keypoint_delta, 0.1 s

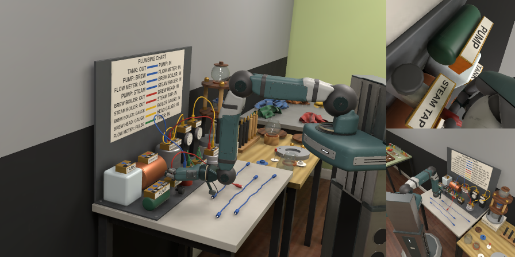R -52 677 1740, -62 11 77, -78 -8 -62, 0, tips 16 37 105, 18 58 108, 6 45 63. Base. Camera 777, 2 27 96, 100 -6 0

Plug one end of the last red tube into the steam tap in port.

R502510502501500500501500500t505524483i506475480m500500500 B500500500
